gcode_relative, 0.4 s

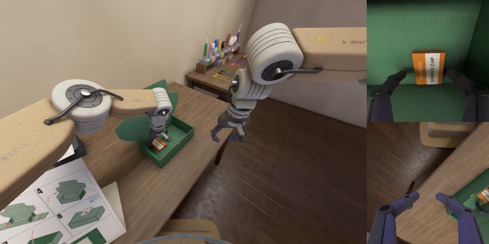R 391 -153 191, 10 0 -99, 0 100 0, 31, tips 0 -24 146, 0 23 147. L 502 137 27, 14 17 -97, -77 64 0, 77, tips 0 43 147, 0 -50 149. Base. Head 0 44. Camera 108 -1 558, 72 0 -70, 0 -100 0

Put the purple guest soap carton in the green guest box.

T1 G91 G1 X0.0 Y0.0 Z0.0 A0.0 B0.0 C0.0 S31.4
T2 G91 G1 X-10.6 Y-5.4 Z90.4 A-0.1 B-0.2 C-0.6 S82.4
T2 M100 (thumb) 0.0 9.2 0.0
T2 M100 (index) 0.0 -7.3 -2.1
